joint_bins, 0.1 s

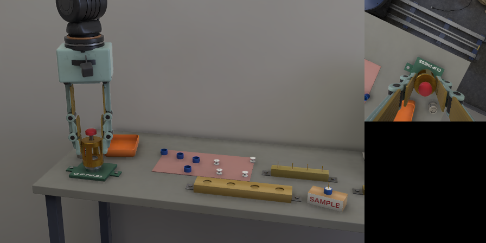R joints 27 53 87 0 40 -135, 812 -401 79, 0 0 -100, 95 30 0, 49. Torso joints 151. Camera 331 643 544, 22 -91 -34, -97 -23 0

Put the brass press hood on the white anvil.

128 128 128 128 128 102 63 128
